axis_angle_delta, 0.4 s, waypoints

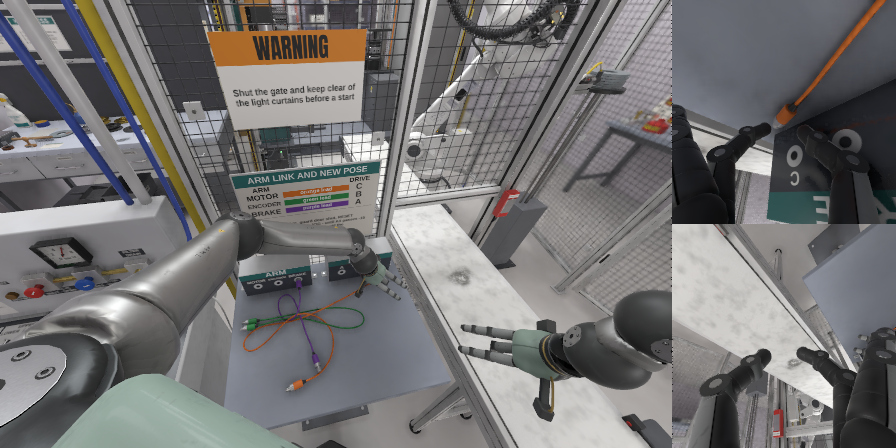R 451 -250 1085, 34 0 -94, 0 100 0, 29, tips 0 -24 145, 23 98 133, 0 22 147, -23 98 133. L 671 87 903, 45 -13 -89, 27 96 0, 29, tips 0 24 145, 23 -103 129, 0 -23 147, -23 -102 129. Base. Head 21 42. Camera 134 30 1640, 69 27 -67, 37 -93 0

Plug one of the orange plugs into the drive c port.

right position: 0.0 0.0 0.0; gripper: 2.8; thumb: 0.0 0.0 0.0; index: 0.0 0.5 -0.5; middle: 0.0 0.0 0.0; ring: 0.0 0.5 -0.5
left position: 0.2 0.1 -0.1; rotation: 0.01 0.03 1.00 5.3; gripper: 2.9; thumb: 0.0 0.1 0.1; index: 0.0 0.0 0.1; middle: 0.0 0.0 0.0; ring: 0.0 0.0 0.0
head: -0.2 -0.1
